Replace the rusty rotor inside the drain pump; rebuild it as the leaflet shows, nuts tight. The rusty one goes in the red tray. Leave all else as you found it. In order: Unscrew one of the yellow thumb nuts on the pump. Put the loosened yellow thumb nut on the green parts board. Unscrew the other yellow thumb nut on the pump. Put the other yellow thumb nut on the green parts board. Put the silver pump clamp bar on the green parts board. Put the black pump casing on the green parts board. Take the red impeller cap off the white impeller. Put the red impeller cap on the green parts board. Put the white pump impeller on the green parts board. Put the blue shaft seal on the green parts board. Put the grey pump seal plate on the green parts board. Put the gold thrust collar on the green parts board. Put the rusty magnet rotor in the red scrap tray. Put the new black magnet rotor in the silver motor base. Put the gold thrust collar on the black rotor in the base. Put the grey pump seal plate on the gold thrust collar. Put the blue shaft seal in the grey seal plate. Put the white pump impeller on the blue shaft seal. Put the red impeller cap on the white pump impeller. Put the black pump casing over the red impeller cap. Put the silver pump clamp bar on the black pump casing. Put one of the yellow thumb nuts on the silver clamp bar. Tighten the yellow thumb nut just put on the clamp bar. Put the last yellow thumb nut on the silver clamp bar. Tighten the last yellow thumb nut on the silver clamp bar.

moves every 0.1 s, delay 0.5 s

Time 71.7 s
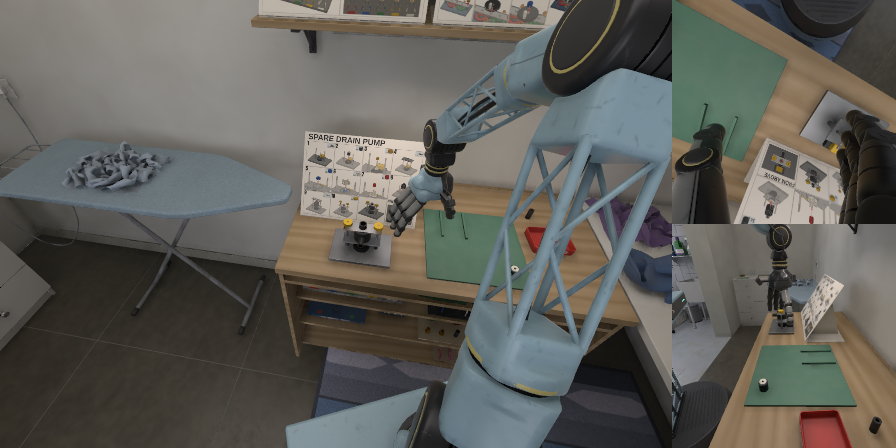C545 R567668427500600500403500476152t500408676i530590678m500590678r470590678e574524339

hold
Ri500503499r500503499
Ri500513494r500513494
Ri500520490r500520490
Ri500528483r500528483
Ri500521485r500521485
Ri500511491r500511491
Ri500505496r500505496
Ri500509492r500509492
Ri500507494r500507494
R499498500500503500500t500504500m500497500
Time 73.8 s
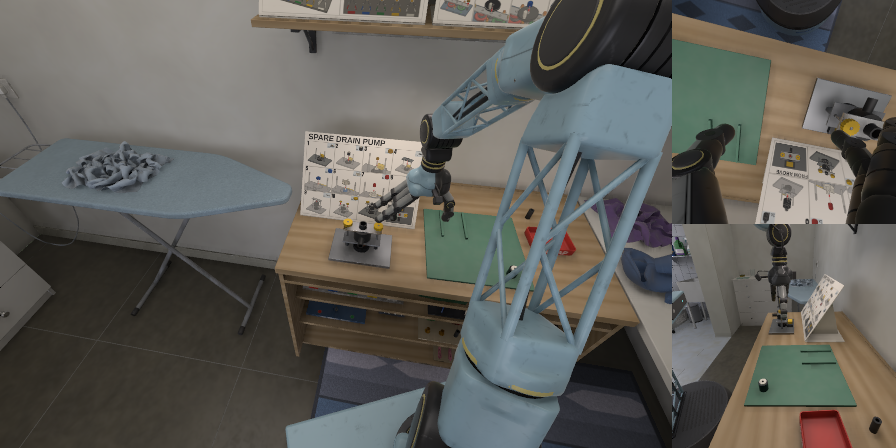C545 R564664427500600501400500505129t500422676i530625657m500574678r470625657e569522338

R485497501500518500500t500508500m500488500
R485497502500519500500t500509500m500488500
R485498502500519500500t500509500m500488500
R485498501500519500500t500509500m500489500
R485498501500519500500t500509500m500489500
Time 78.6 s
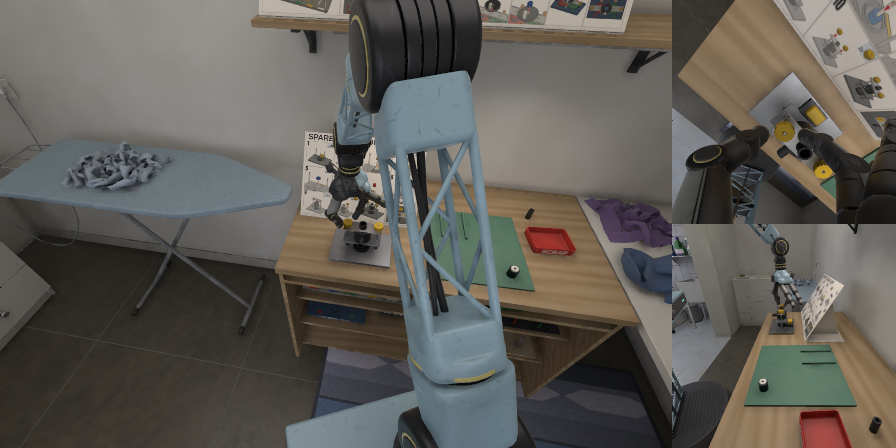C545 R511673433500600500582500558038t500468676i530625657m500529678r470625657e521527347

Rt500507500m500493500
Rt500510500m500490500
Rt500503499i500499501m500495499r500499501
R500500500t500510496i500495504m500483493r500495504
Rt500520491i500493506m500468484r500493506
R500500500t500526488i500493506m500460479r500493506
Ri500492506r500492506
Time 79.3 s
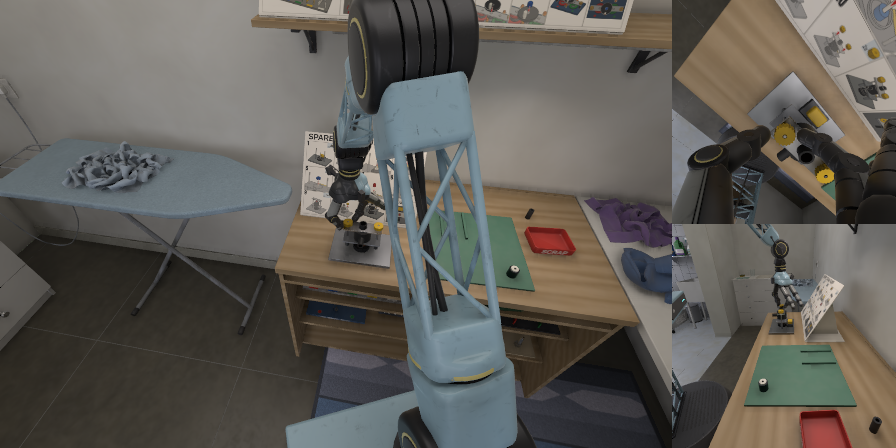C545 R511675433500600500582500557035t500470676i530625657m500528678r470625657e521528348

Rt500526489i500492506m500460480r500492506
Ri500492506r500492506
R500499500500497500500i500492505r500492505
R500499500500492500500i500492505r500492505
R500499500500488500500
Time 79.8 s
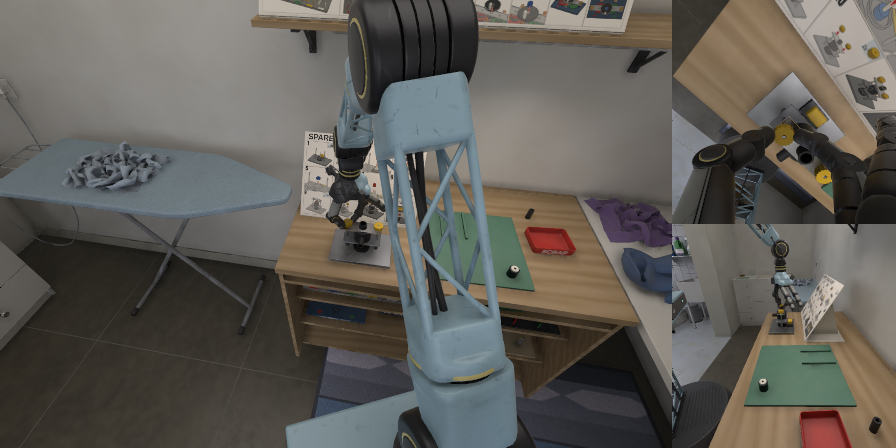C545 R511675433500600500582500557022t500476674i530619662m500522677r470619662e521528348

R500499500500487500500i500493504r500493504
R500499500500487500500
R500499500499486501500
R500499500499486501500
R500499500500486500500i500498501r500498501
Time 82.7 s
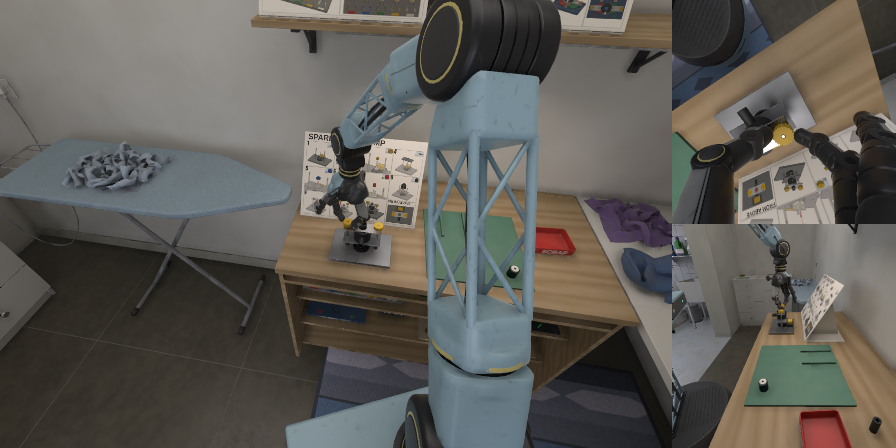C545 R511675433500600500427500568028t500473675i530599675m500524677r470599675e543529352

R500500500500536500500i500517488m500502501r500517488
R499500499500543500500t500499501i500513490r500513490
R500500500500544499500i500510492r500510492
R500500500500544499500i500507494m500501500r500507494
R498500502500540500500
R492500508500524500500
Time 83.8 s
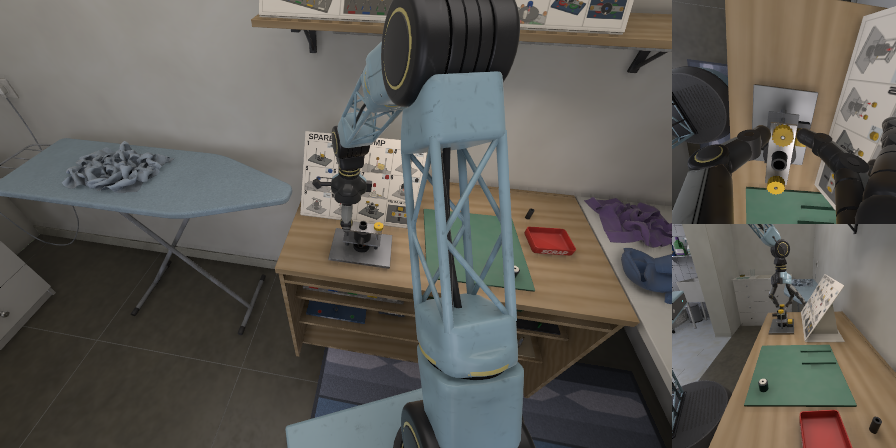C545 R511675434500600500515500599034t500470676i530624658m500528678r470624658e531528350

R521500510
R516500511t500510498
R503500488t500512497
R490500466t500513497
R483499470t500509498
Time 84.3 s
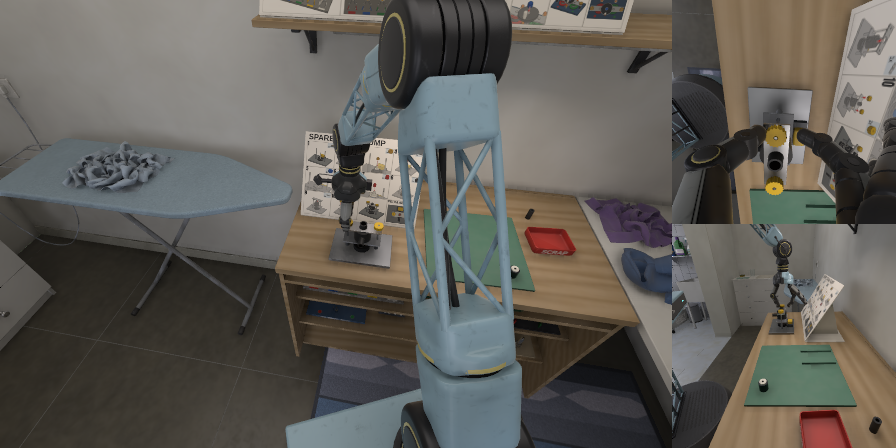C545 R513675436500600500518500598041t500464677i530624657m500528678r470624657e531529352

R483499490t500500501
R482501500t500496501
R480501496m500492499
R481501489m500489498
R486501491m500484497
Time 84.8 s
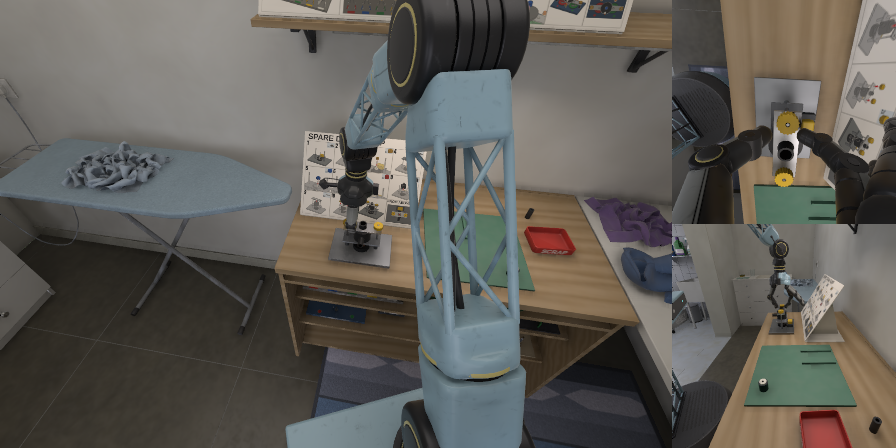C545 R515675430500600500518500598033t500473675i530624657m500529678r470624657e533527349

R497501514m500481497
R509501535m500482497
R516501529m500490498
R517500508m500503500
R519499499t500501500m500507501
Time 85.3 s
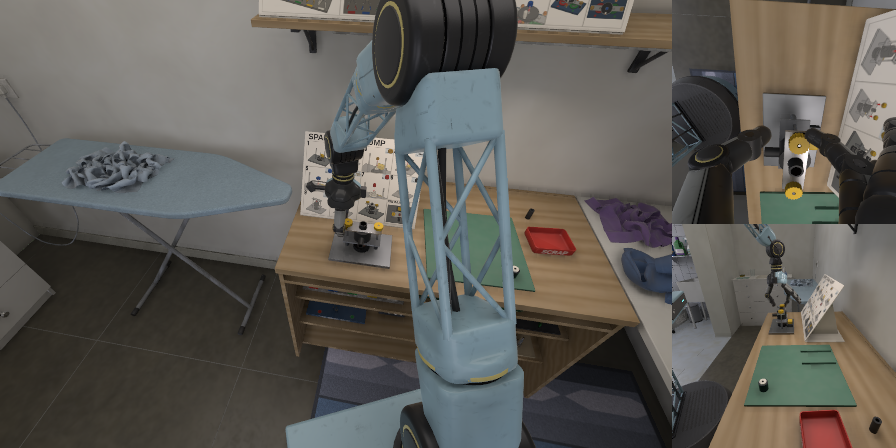C545 R506674427500600501518499598045t500470675i530624657m500539680r470624657e528526346

R521500503t500504500m500508502
R521500510
R516500510t500510499
R503501488t500512498
R489500466t500513497
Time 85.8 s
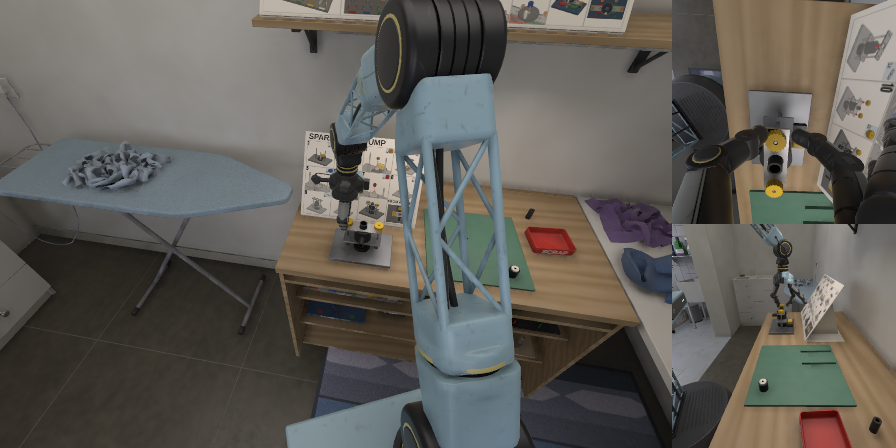C545 R511674436500600500518500598033t500466676i530624657m500522677r470624657e530529352

R483499470t500508498
R484499490t500500499
R482502500t500497501
R479501496t500496501m500492498
R481500489m500489498e496499498
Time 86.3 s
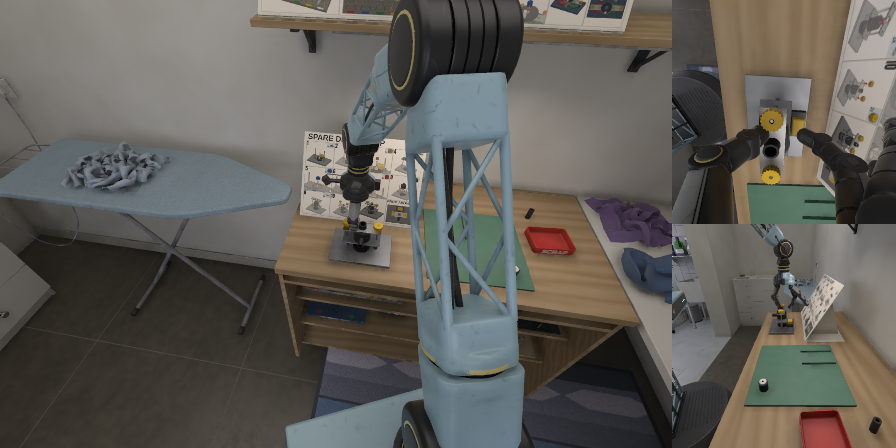C545 R516675433500600500517501598035t500470676i530624657m500528678r470624657e533529351

R487501491t500498500m500484497
R498501514m500482496
R509501535m500483496
R516501529m500490497
R517500508m500502501
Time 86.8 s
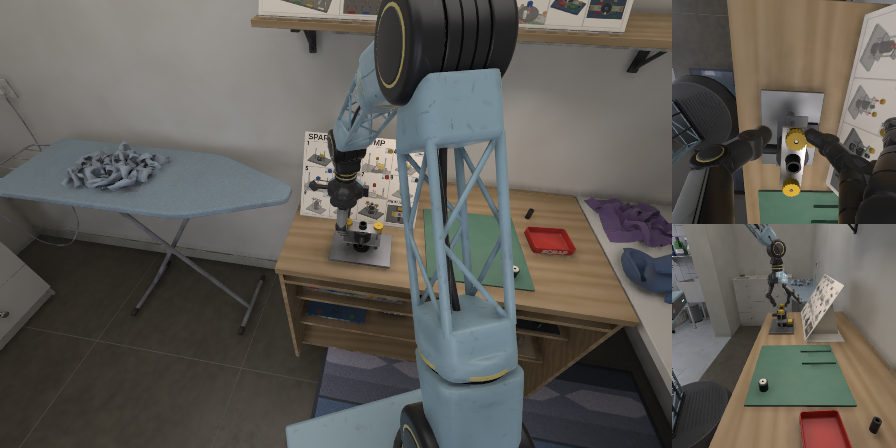C545 R508674428500600501518499598045t500471676i530624657m500539680r470624657e529526347

R518498499m500506502
R521500503m500507502
R522500511t500506499
R516500510t500509499
R503500488t500513498
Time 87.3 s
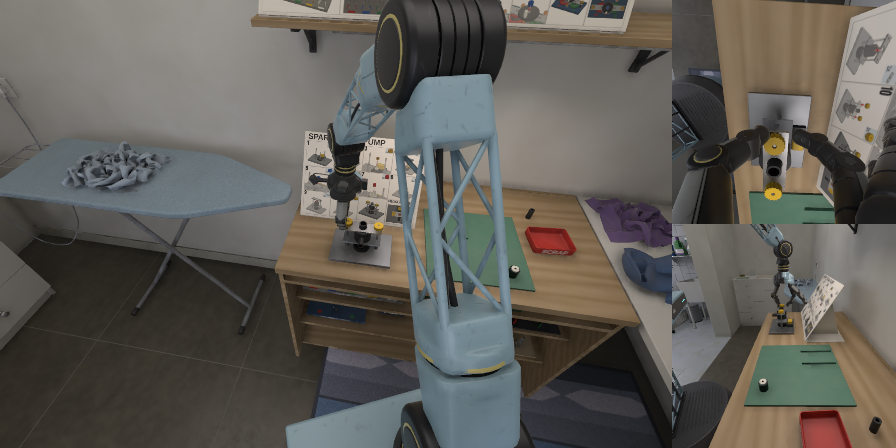C545 R509675436500600499517501598030t500467676i530624657m500520676r470624657e530530352

R490500466t500513498
R483499470m500501500
R484499490t500500499
R482501499t500497500
R479501496m500492499
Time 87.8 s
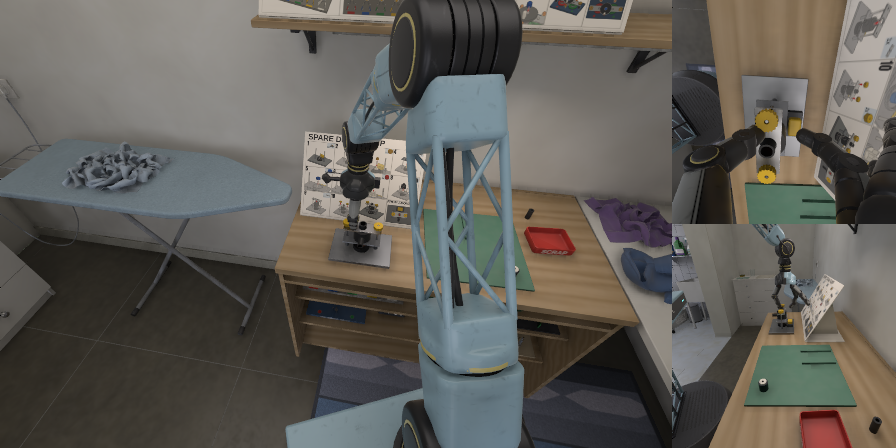C545 R518675437500600499517501598040t500464677i530624657m500527678r470624657e534530353

R480501489m500488499
R485501486m500484498
R492501489m500481497
Rm500482496
Rm500488496
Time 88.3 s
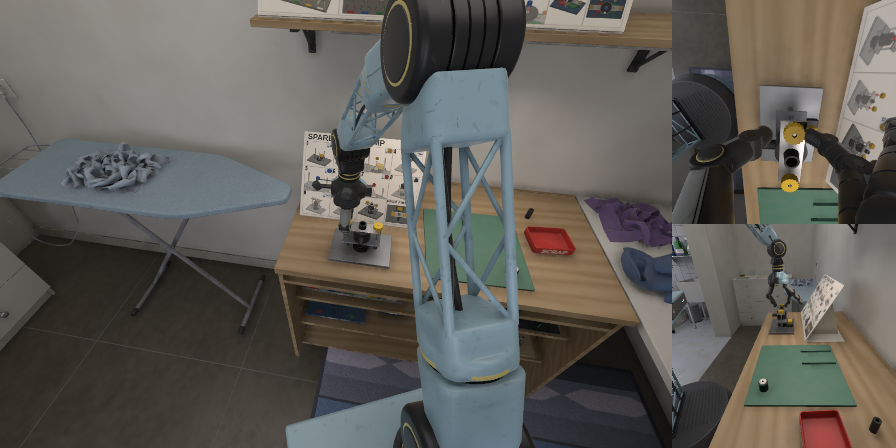C545 R510674429500600501518499598043t500472675i530624657m500538679r470624657e531526347

hold
R501499499m500496499
Rm500499500
R504500512m500502501
R509500535m500504501
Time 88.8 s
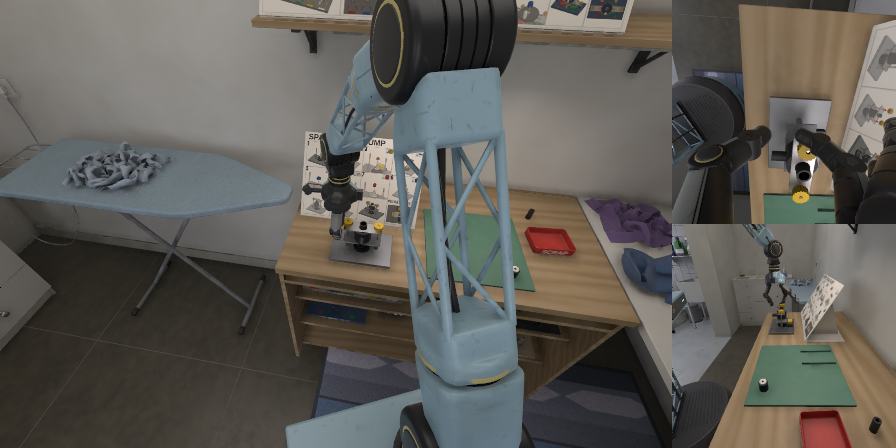C545 R504675425500600500517500599030t500471675i530624657m500524677r470624657e528525345

R515501540m500509503
R518501522m500511503
R517499502
R520499500t500503500
R521501506
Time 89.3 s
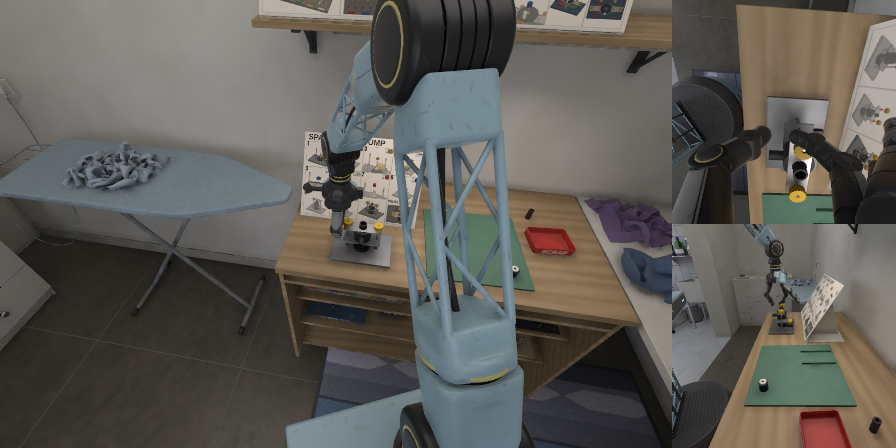C545 R505674429500600500517500599023t500471675i530624657m500517675r470624657e528525347

R520500514t500507499
R511500503t500510498
R496501477t500512498
R485499465t500511498
R483499478t500504499
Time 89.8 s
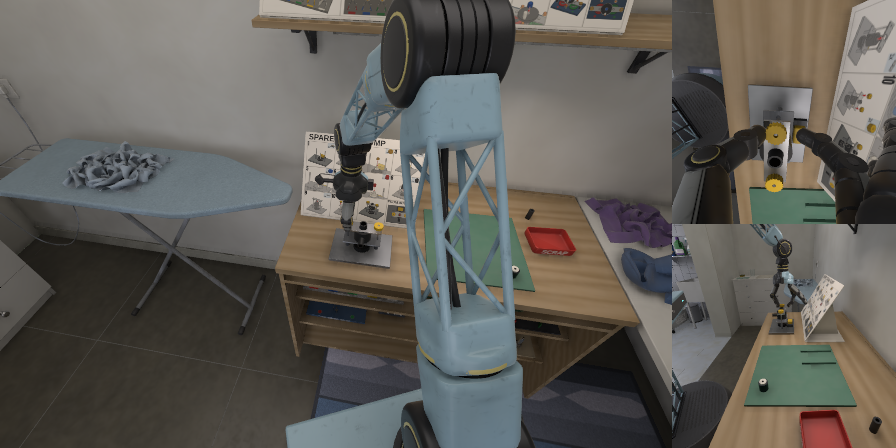C545 R514674436500600500518501598041t500463677i530624657m500527678r470624657e531529352

R484500496t500499500
R481501499t500496501m500493499
R480500493m500491499
R481501487m500487498
R490502499t500499500m500482497
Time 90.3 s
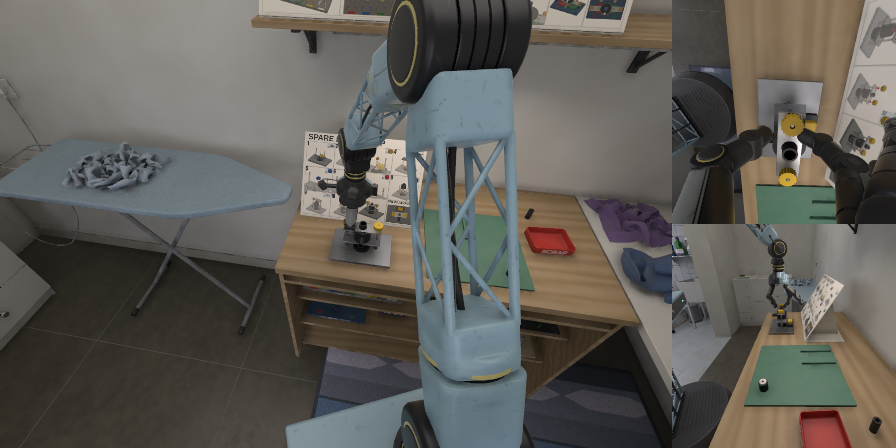C545 R515674429500600501518499598036t500473675i530624657m500532679r470624657e533526348

R502501526m500480496
R513501536m500484496
R516501520m500495498
R516499502m500505501
R520499500m500508502
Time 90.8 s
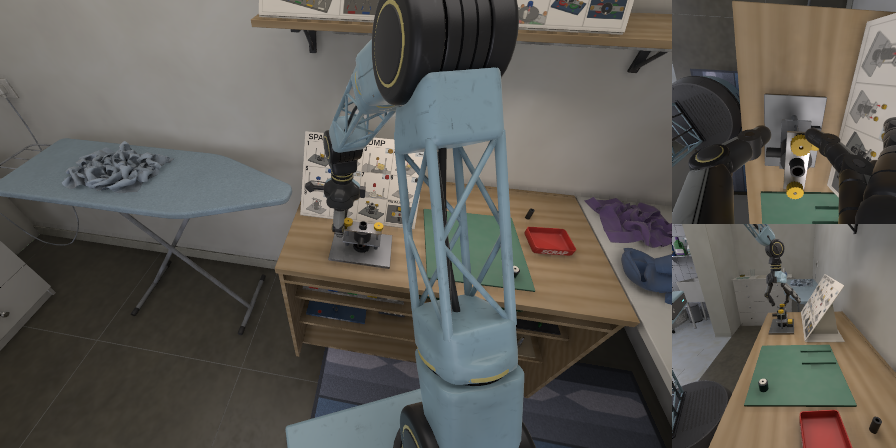C545 R505674427500600501517499598044t500470676i530624657m500538680r470624657e528525346

R521501506t500505499
R520500513
R509500503t500510498
R495500476t500511498
R485499464t500509498
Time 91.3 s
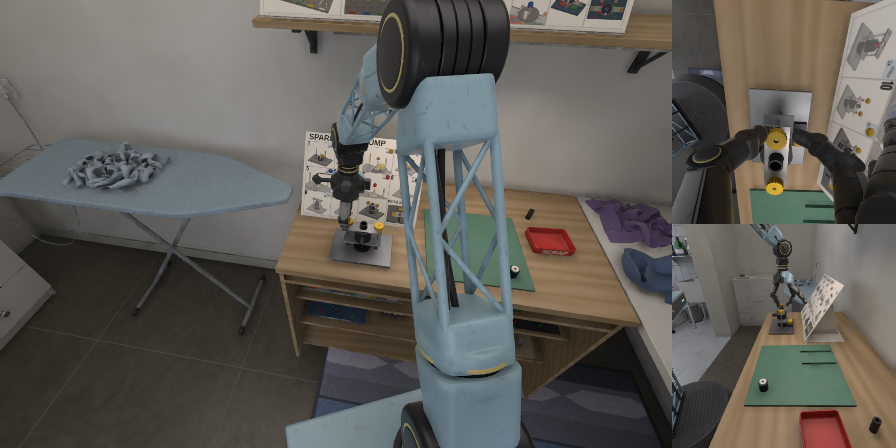C545 R512674436500600500518500598035t500465677i530624657m500523677r470624657e530529352

R483498478t500503499
R484500496t500498500
R482502499t500496501m500493499
R479500494m500491498e495501500
R480500488m500487498e496498496
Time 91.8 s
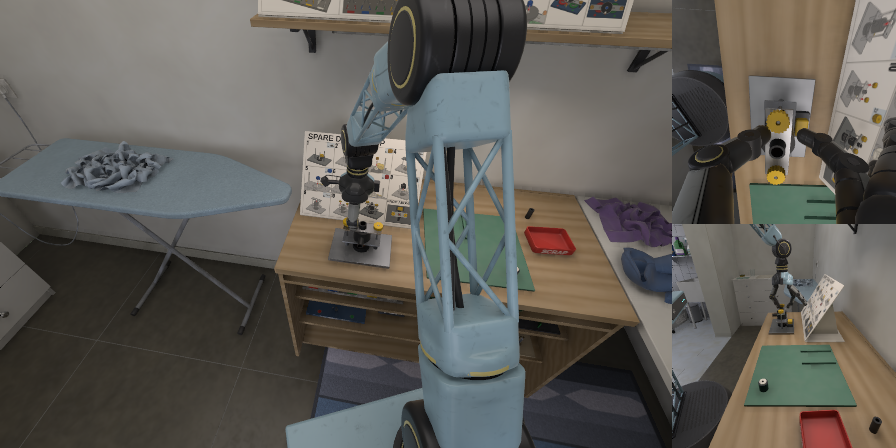C545 R516674431500600500517500598033t500472675i530624657m500528678r470624657e533528350

R488500499m500483496
R501500525m500479496
R513501535m500483496
R518501520m500496499
R517499502m500505501
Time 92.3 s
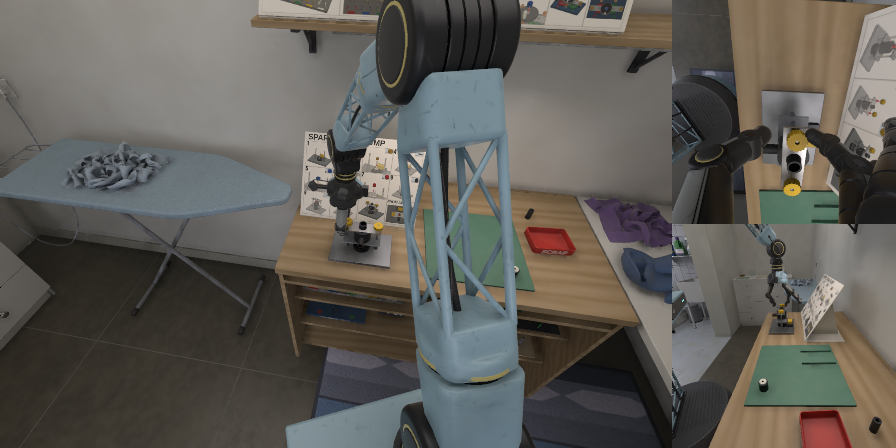C545 R507674428500600501518499598046t500471676i530624657m500540680r470624657e529526346

R520499499m500507502
R523501506t500504499m500506502
R522500514t500507499
R513499503t500510498
R498499477t500514497
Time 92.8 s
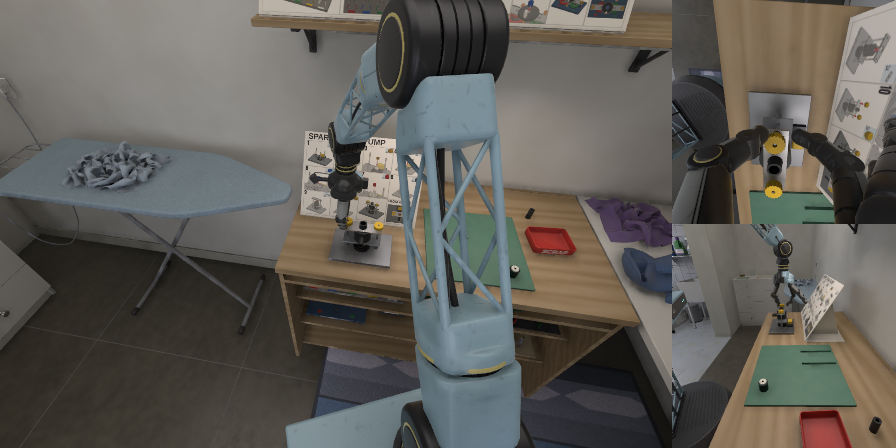C545 R509674436500600499518501598030t500467676i530624657m500521676r470624657e530529352

R486499465t500513497
R483499478t500504499
R484500496t500499501
R480501499t500496501
R477500494m500492498
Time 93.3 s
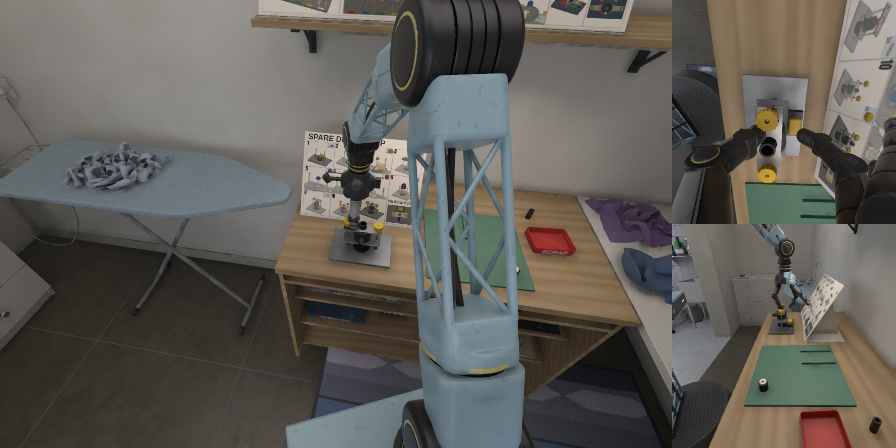C545 R517674436500600500518500598038t500466677i530624657m500528678r470624657e534529352

R479500487m500487497
R489501499m500483496
R502500525m500480496
R513501536m500484496
R517501520m500496499
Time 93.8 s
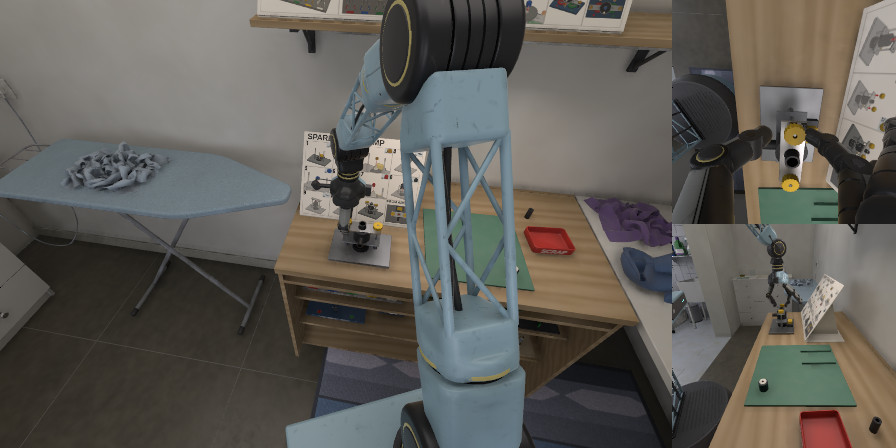C545 R509674429500600501518499598045t500471676i530624657m500539680r470624657e530525347

R517499502m500504501
R520499499m500507502
R523500506t500504499
R522500514t500507499m500503501
R514500507t500511498
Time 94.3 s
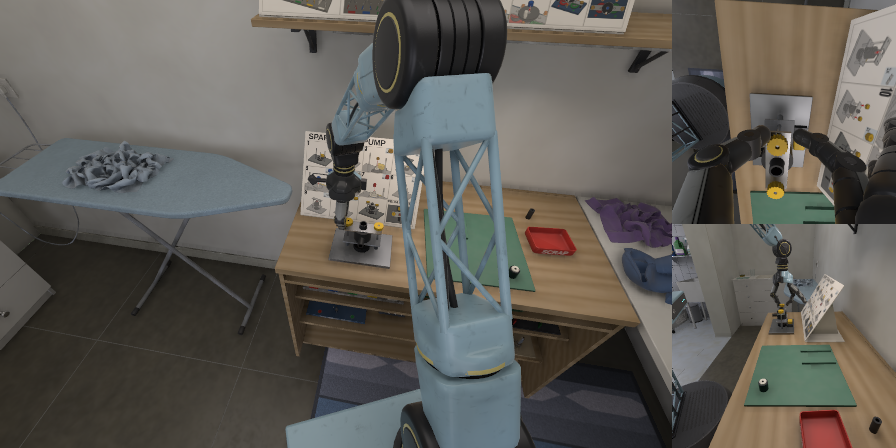C545 R508674436500600499517501598029t500468676i530624657m500521676r470624657e529529351

R501500487t500514497
R488499477t500513497
R480498487
R484500500t500499500
R492501502t500496501
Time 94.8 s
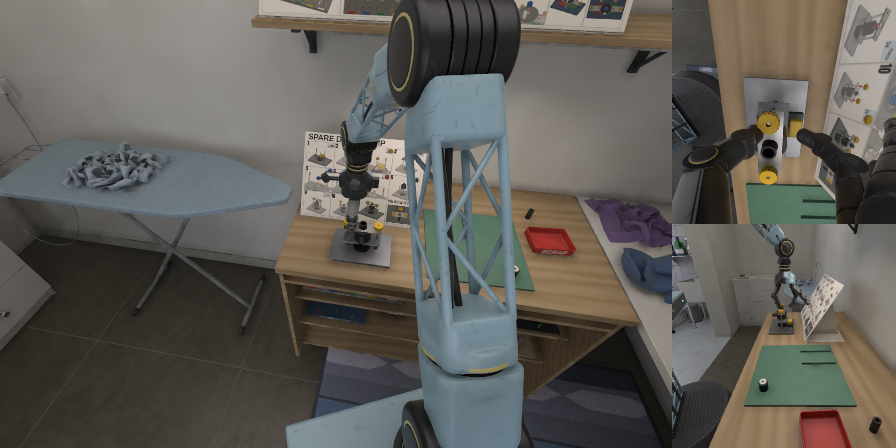C545 R518674438500600499517501598043t500461677i530624657m500527678r470624657e533529353

R498499500t500496501
Rt500497501
hold
Rt500503500m500497500
R500501500t500505500m500495500
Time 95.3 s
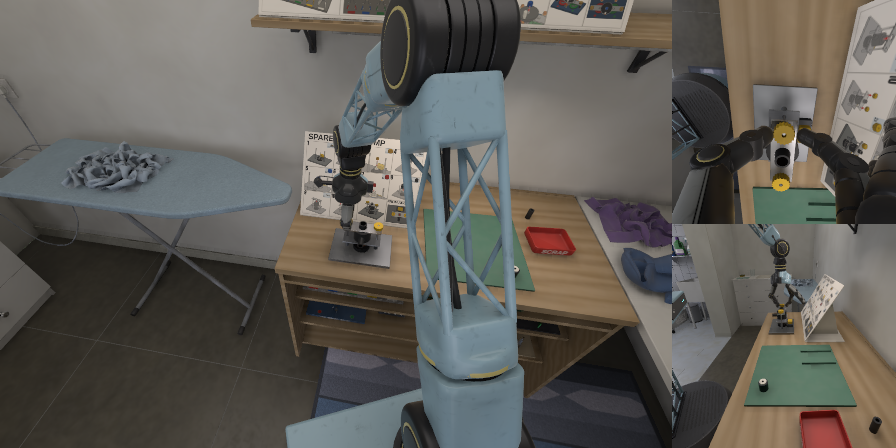C545 R512674433500600500517500598031t500473675i530624657m500528678r470624657e531527349

hold
Rt500504500m500495500
Rt500499500m500499500
R500500500t500508497i500497503m500486495r500497503
Rt500517493i500494505m500473488r500494505
R500499500t500524490i500493506m500464482r500493506
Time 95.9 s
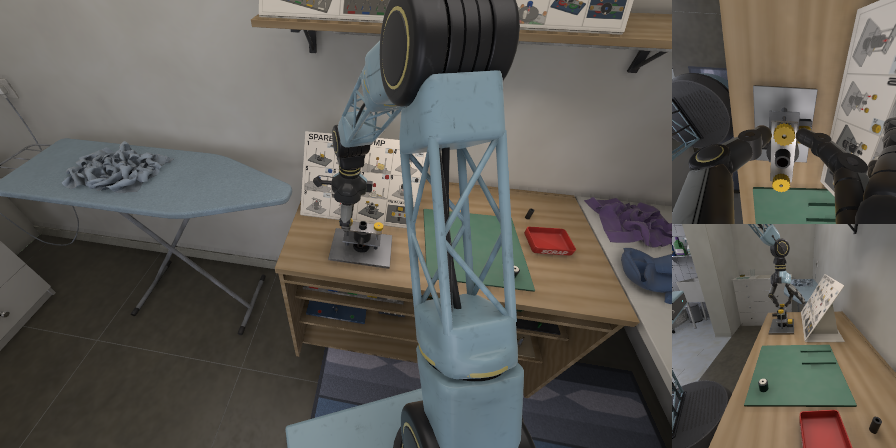C545 R511674433500600500517500598030t500472676i530624657m500525678r470624657e531527349

R500497500500499500500i500492506m500466484r500492506
R500497500500497500500t500523491i500492506m500466484r500492506
R500496500500494500500i500492506r500492506
R500496500500490500500i500492505r500492505
R501498500500483500500i500492505r500492505
R501500500500477500500i500492505r500492505
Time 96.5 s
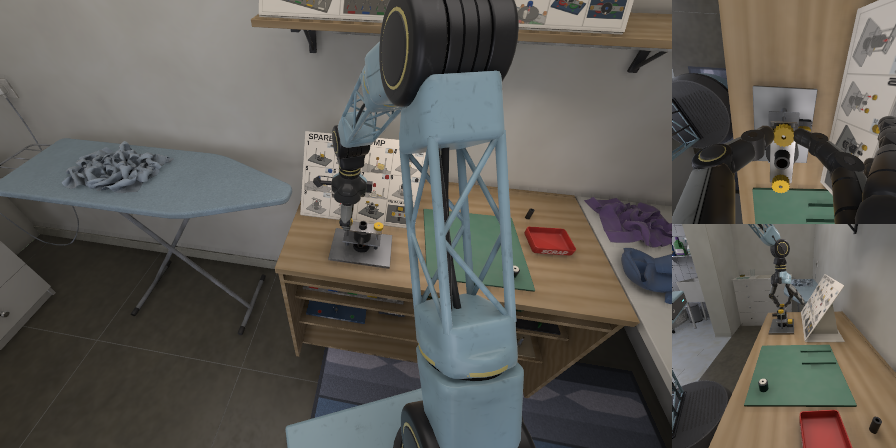C545 R511674433500600500518500598023t500476675i530619661m500522677r470619661e531527349

R500500499500472500500i500492505r500492505
R500500500500468500500i500492504r500492504
R500500500500466500500
R500500500499465500500
R500500500499473500500i500497501r500497501
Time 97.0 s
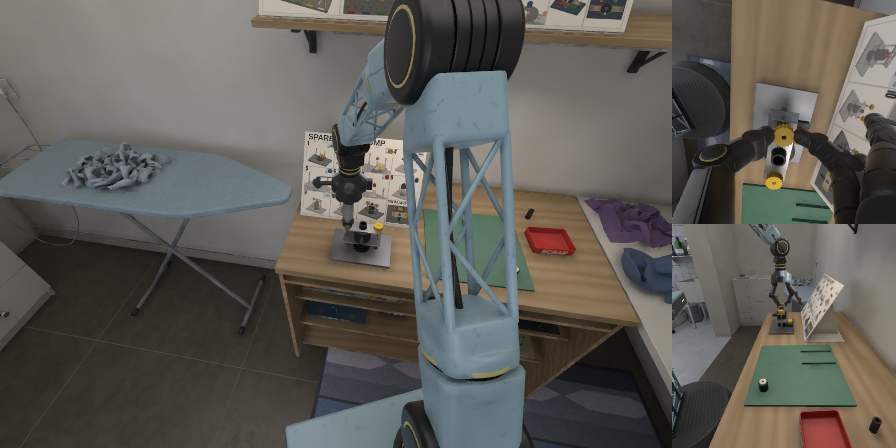C545 R511673433500600500502500600022t500476675i530607670m500522677r470607670e533527349

R500500501500487501500
R500500500
hold
hold
R500493500t500520492m500469486
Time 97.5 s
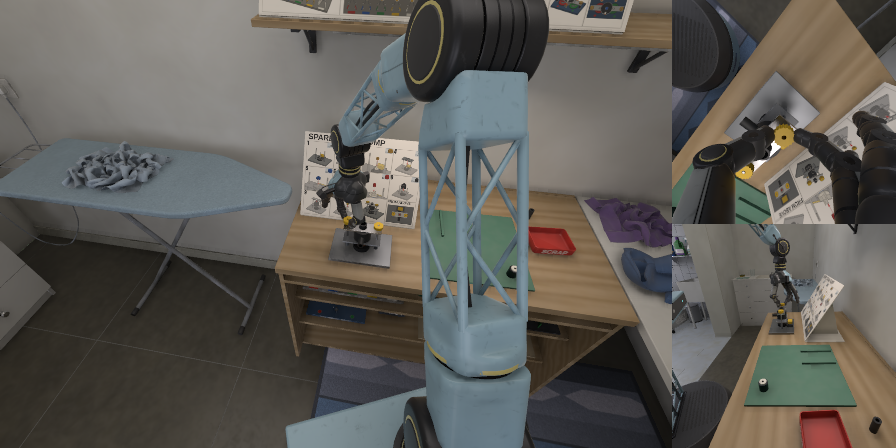C545 R511673433500600500445500584022t500476675i530597675m500522677r470597675e539528351

R501485500t500518493m500472488
R505477499500501500500t500516494m500474489
R512473498500503500500t500515495m500476491e509489485
R526479495500504500500t500514495m500477491
R541490492500505500500
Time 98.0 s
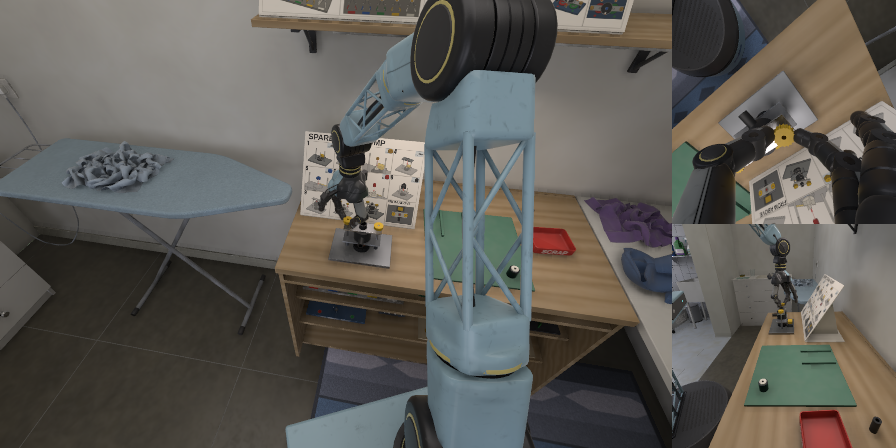C545 R511673433500600500436500577022t500476675i530595676m500522677r470595676e541528351

R549502491499506500500m500478491
R552510492499506500500t500513496m500478492
R552516491500506500500
R551519491500507499500m500479492
R550520491500507499500
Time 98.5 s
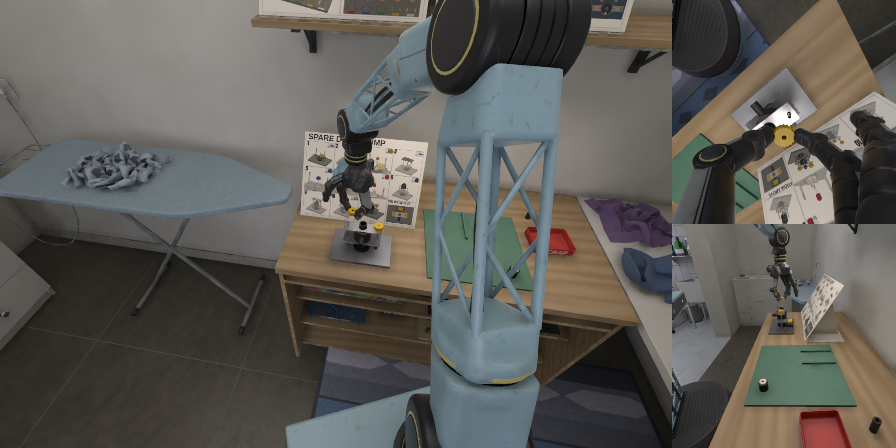C545 R517662432500600501439499579023t500476675i530595676m500522677r470595676e544523344

R549521491499507500500
R549522491500507500500
R549522491500507500500
R547524491500506499500
R546524492500506499500
